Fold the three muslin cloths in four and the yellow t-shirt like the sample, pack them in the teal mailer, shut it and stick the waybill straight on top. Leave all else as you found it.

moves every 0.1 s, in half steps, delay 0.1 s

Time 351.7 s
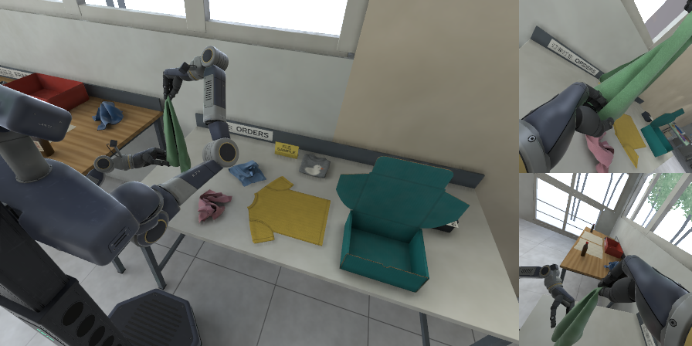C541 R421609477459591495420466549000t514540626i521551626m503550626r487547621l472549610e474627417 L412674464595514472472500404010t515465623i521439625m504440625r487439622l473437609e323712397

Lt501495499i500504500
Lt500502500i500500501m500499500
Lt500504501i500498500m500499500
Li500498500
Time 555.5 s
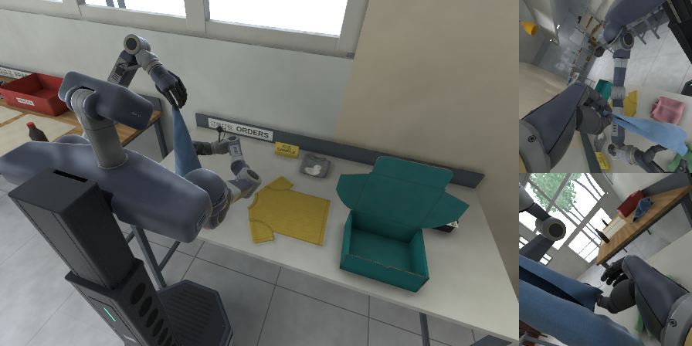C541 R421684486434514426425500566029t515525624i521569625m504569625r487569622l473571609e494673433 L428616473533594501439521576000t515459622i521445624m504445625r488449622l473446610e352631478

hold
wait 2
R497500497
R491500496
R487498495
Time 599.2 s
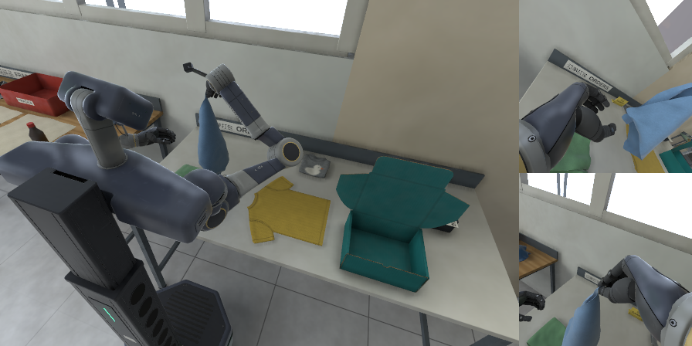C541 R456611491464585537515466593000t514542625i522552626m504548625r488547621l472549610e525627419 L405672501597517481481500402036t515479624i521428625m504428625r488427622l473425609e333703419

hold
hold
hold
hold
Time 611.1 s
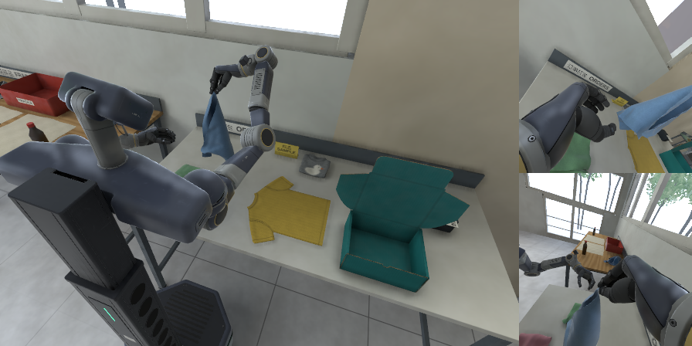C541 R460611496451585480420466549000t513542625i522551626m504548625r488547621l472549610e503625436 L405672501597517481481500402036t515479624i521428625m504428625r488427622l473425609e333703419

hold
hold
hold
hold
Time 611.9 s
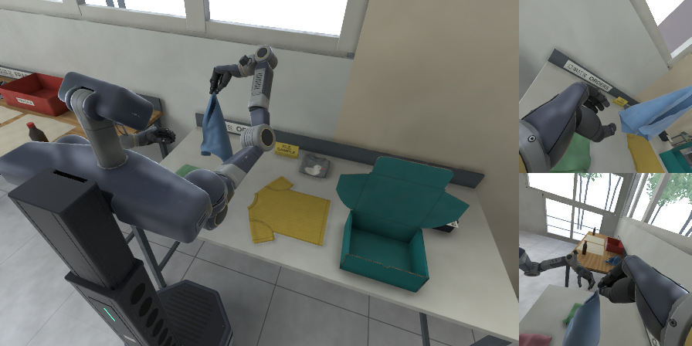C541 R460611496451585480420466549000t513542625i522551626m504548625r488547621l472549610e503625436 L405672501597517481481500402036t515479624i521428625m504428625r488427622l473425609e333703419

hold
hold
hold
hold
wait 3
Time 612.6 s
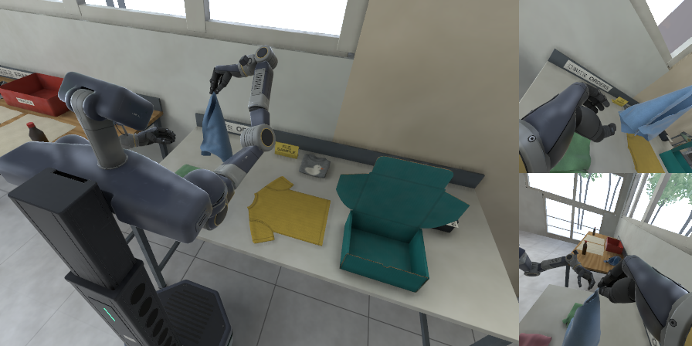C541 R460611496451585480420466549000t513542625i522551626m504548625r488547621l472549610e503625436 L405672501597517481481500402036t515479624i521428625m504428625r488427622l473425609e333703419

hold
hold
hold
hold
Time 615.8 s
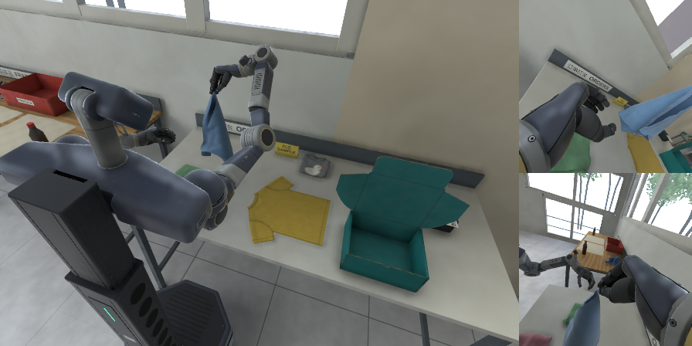C541 R460611496451585480420466549000t513542625i522551626m504548625r488547621l472549610e503625436 L405672501597517481481500402036t515479624i521428625m504428625r488427622l473425609e333703419

hold
hold
hold
hold
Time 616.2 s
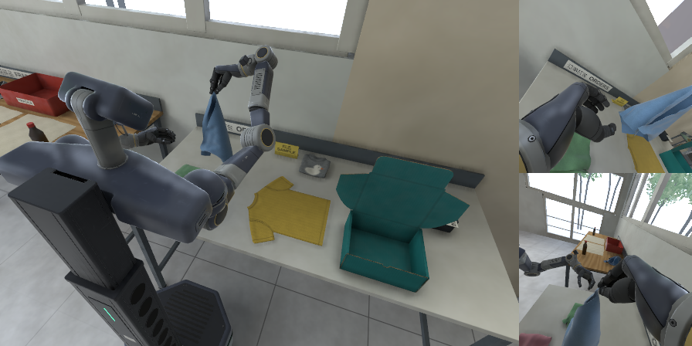C541 R460611496451585480420466549000t513542625i522551626m504548625r488547621l472549610e503625436 L405672501597517481481500402036t515479624i521428625m504428625r488427622l473425609e333703419

hold
hold
hold
hold
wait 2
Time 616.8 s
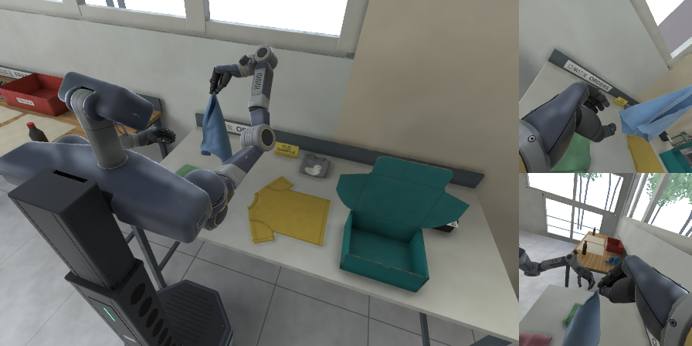C541 R460611496451585480420466549000t513542625i522551626m504548625r488547621l472549610e503625436 L405672501597517481481500402036t515479624i521428625m504428625r488427622l473425609e333703419

hold
hold
hold
hold
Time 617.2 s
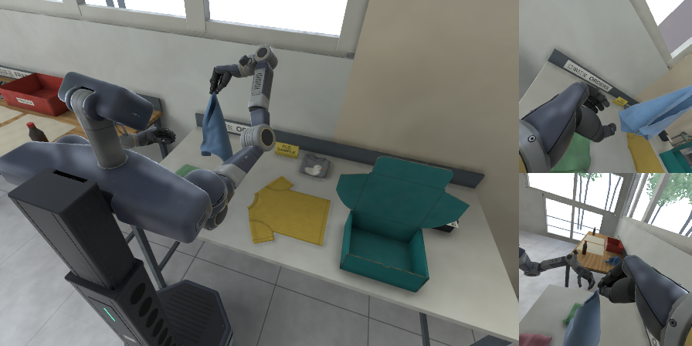C541 R460611496451585480420466549000t513542625i522551626m504548625r488547621l472549610e503625436 L405672501597517481481500402036t515479624i521428625m504428625r488427622l473425609e333703419

hold
hold
hold
hold
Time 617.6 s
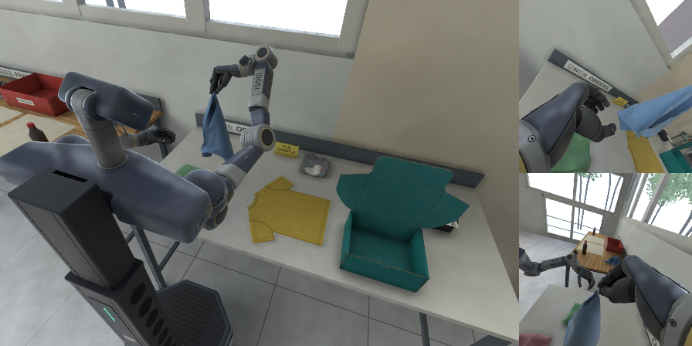C541 R460611496451585480420466549000t513542625i522551626m504548625r488547621l472549610e503625436 L405672501597517481481500402036t515479624i521428625m504428625r488427622l473425609e333703419

hold
hold
hold
hold
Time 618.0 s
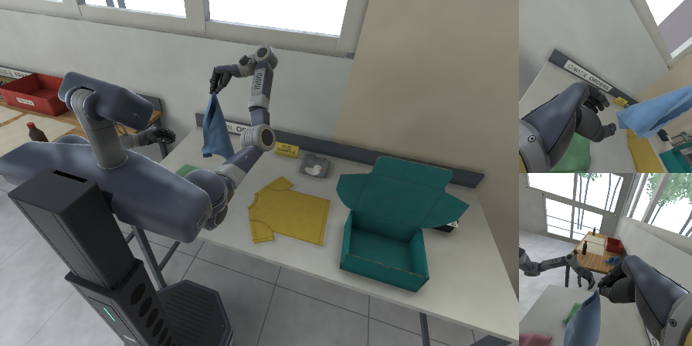C541 R460611496451585480420466549000t513542625i522551626m504548625r488547621l472549610e503625436 L405672501597517481481500402036t515479624i521428625m504428625r488427622l473425609e333703419

hold
hold
hold
hold
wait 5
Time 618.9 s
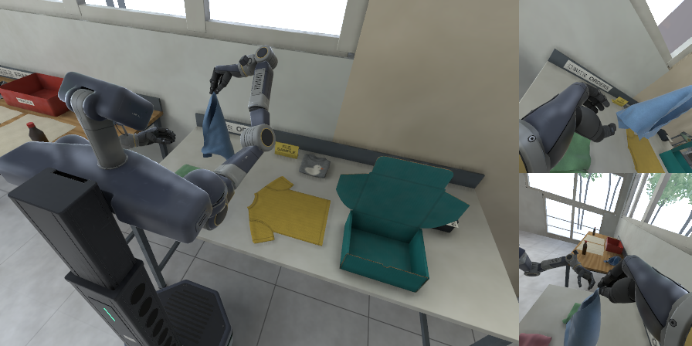C541 R460611496451585480420466549000t513542625i522551626m504548625r488547621l472549610e503625436 L405672501597517481481500402036t515479624i521428625m504428625r488427622l473425609e333703419

hold
hold
hold
hold
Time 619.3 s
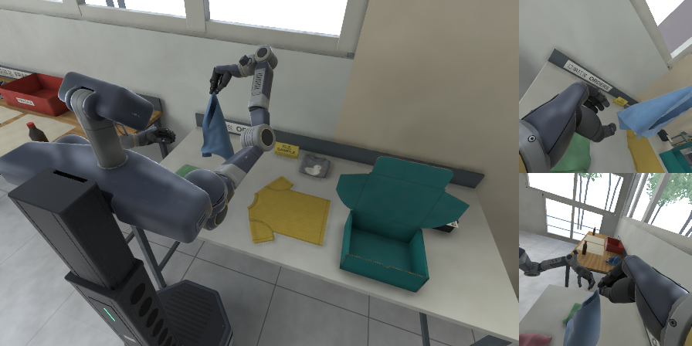C541 R460611496451585480420466549000t513542625i522551626m504548625r488547621l472549610e503625436 L405672501597517481481500402036t515479624i521428625m504428625r488427622l473425609e333703419

hold
hold
hold
hold
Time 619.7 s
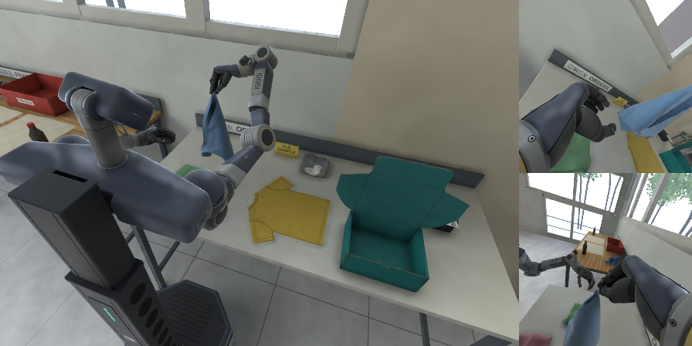C541 R460611496451585480420466549000t513542625i522551626m504548625r488547621l472549610e503625436 L405672501597517481481500402036t515479624i521428625m504428625r488427622l473425609e333703419

hold
hold
hold
hold
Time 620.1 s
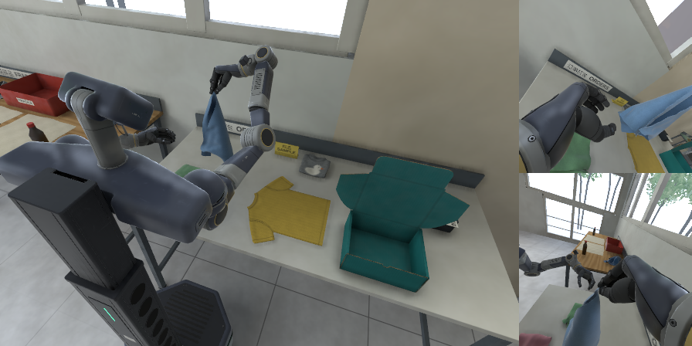C541 R460611496451585480420466549000t513542625i522551626m504548625r488547621l472549610e503625436 L405672501597517481481500402036t515479624i521428625m504428625r488427622l473425609e333703419

hold
hold
hold
hold
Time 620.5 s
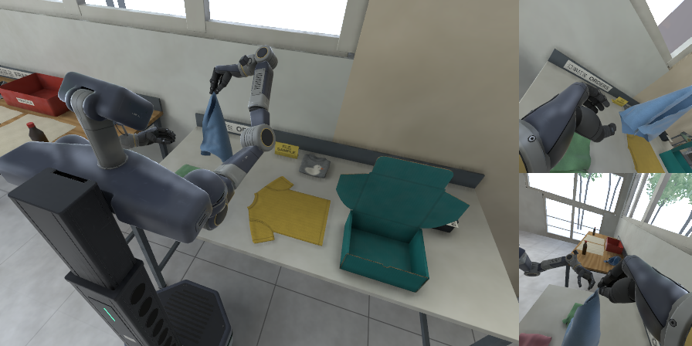C541 R460611496451585480420466549000t513542625i522551626m504548625r488547621l472549610e503625436 L405672501597517481481500402036t515479624i521428625m504428625r488427622l473425609e333703419

hold
hold
hold
hold
hold
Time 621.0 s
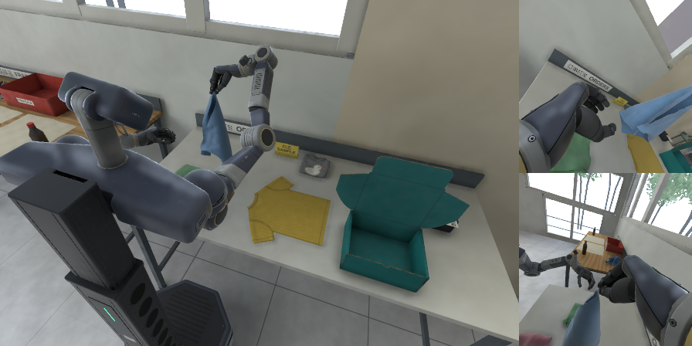C541 R460611496451585480420466549000t513542625i522551626m504548625r488547621l472549610e503625436 L405672501597517481481500402036t515479624i521428625m504428625r488427622l473425609e333703419

hold
hold
hold
hold
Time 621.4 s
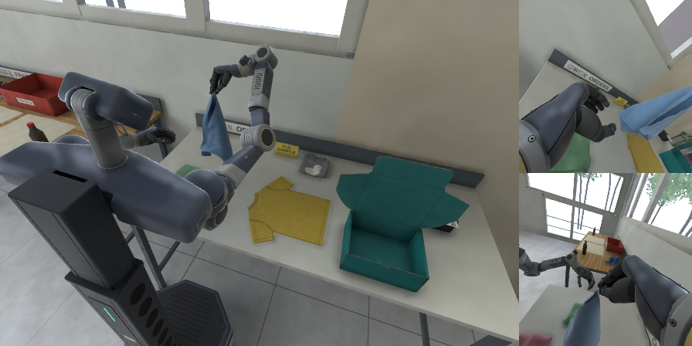C541 R460611496451585480420466549000t513542625i522551626m504548625r488547621l472549610e503625436 L405672501597517481481500402036t515479624i521428625m504428625r488427622l473425609e333703419

hold
hold
hold
hold
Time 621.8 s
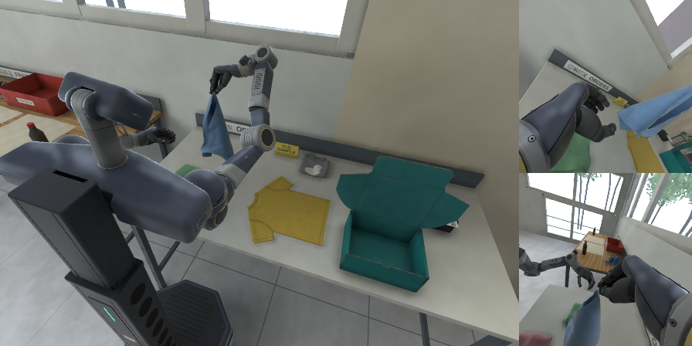C541 R460611496451585480420466549000t513542625i522551626m504548625r488547621l472549610e503625436 L405672501597517481481500402036t515479624i521428625m504428625r488427622l473425609e333703419

hold
hold
hold
hold
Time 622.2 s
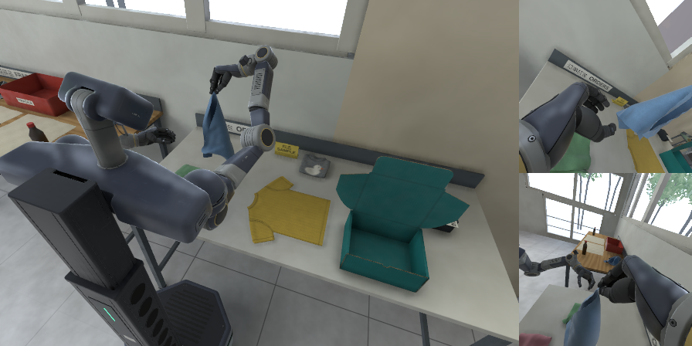C541 R460611496451585480420466549000t513542625i522551626m504548625r488547621l472549610e503625436 L405672501597517481481500402036t515479624i521428625m504428625r488427622l473425609e333703419

hold
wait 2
L505500495t500498500i500503500m500502500r500502500l500503500
L512500491500502500500t500496500i500502500m500501500
L521498485t500498500i500502500m500502500
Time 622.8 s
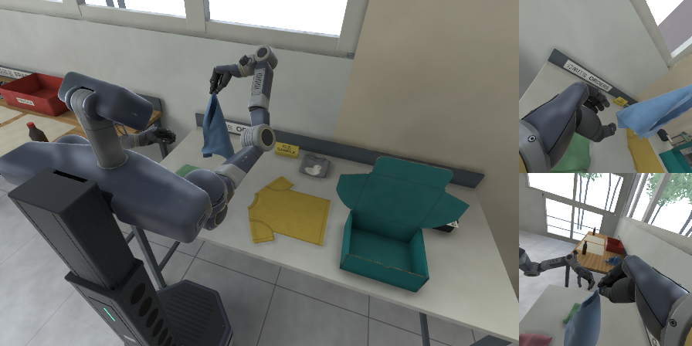C541 R460611496451585480420466549000t513542625i522551626m504548625r488547621l472549610e503625436 L406672501597517481481500402034t515478624i521429625m504428625r488428622l473426609e333703419

L527498482500502498500t500496500i500502500
L532498479500502498500t500501500i500501500
L536500478500504498500t500501500
L538500477
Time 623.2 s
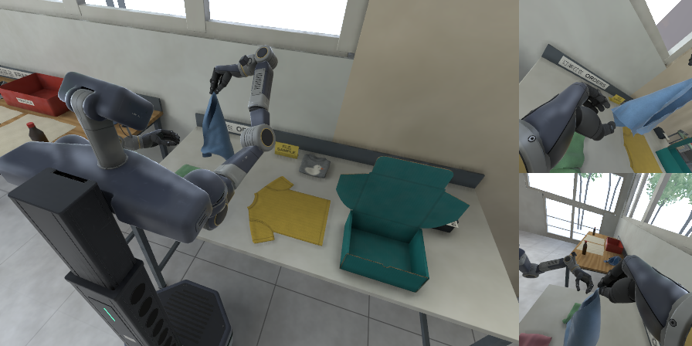C541 R460611496451585480420466549000t513542625i522551626m504548625r488547621l472549610e503625436 L413672497596516478478500402030t515476624i521431625m504430625r488429622l473428609e337705418

L536500478500502500500e509504496
L538498475502504500500e507502496
L536498476502504498500e512504497
L538500475500502498500e514506497
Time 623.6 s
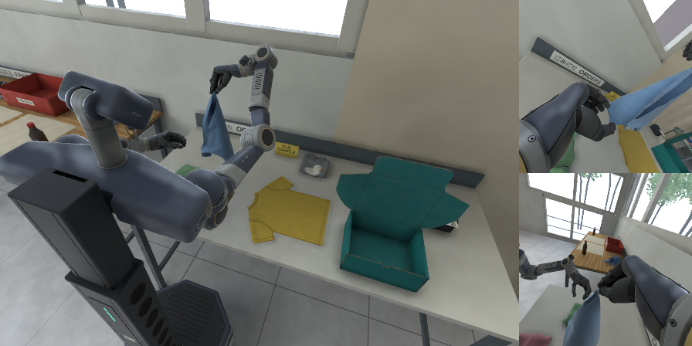C541 R460611496451585480420466549000t513542625i522551626m504548625r488547621l472549610e503625436 L420672493596515476476500403031t515476624i521431625m504430625r488429622l473428609e339706417

L536500478500502498500
L534500478
L529500481500502500500
L521500485
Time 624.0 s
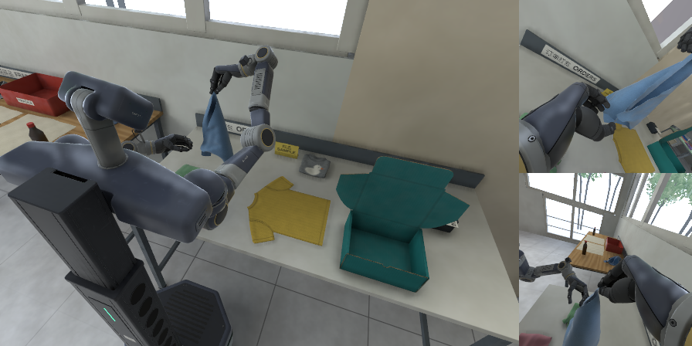C541 R460611496451585480420466549000t513542625i522551626m504548625r488547621l472549610e503625436 L428672488596514475475500403031t515476624i521431625m504430625r488429622l473428609e342708416

L514498489500502498500
L507498492
hold
L500500498
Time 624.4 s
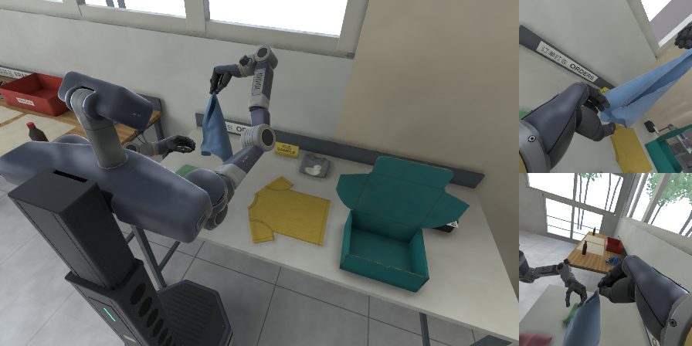C541 R460611496451585480420466549000t513542625i522551626m504548625r488547621l472549610e503625436 L430672487596513474474500404031t515476624i521431625m504430625r488429622l473428609e343708415

hold
hold
hold
hold
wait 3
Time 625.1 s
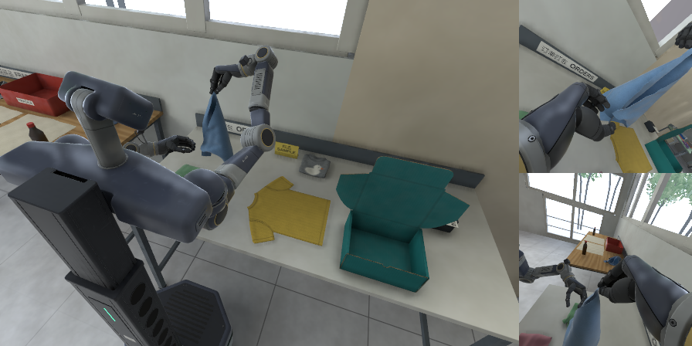C541 R460611496451585480420466549000t513542625i522551626m504548625r488547621l472549610e503625436 L430672487596513474474500404031t515476624i521431625m504430625r488429622l473428609e343708415

hold
hold
hold
hold
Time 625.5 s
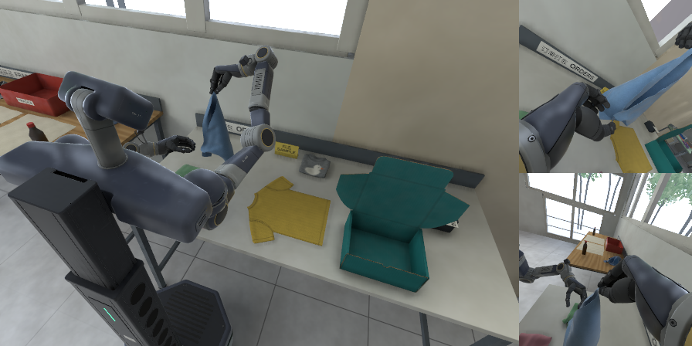C541 R460611496451585480420466549000t513542625i522551626m504548625r488547621l472549610e503625436 L430672487596513474474500404031t515476624i521431625m504430625r488429622l473428609e343708415

hold
hold
hold
hold
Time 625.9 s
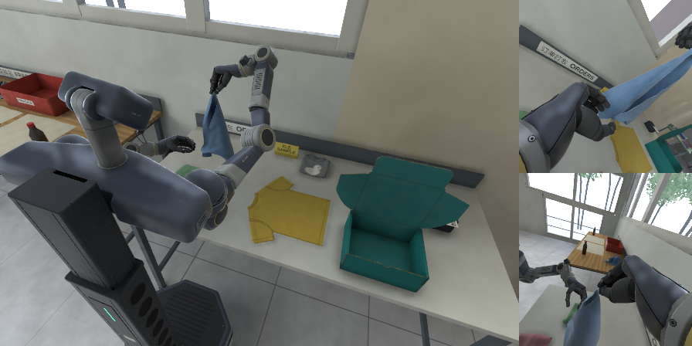C541 R460611496451585480420466549000t513542625i522551626m504548625r488547621l472549610e503625436 L430672487596513474474500404031t515476624i521431625m504430625r488429622l473428609e343708415

hold
hold
hold
hold
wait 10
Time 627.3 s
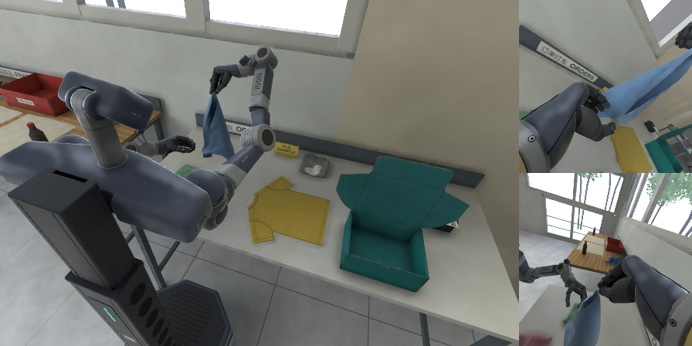C541 R460611496451585480420466549000t513542625i522551626m504548625r488547621l472549610e503625436 L430672487596513474474500404031t515476624i521431625m504430625r488429622l473428609e343708415

hold
hold
hold
hold
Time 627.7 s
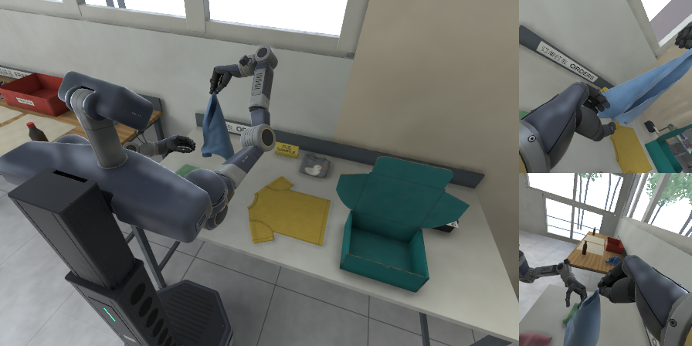C541 R460611496451585480420466549000t513542625i522551626m504548625r488547621l472549610e503625436 L430672487596513474474500404031t515476624i521431625m504430625r488429622l473428609e343708415

hold
hold
hold
hold
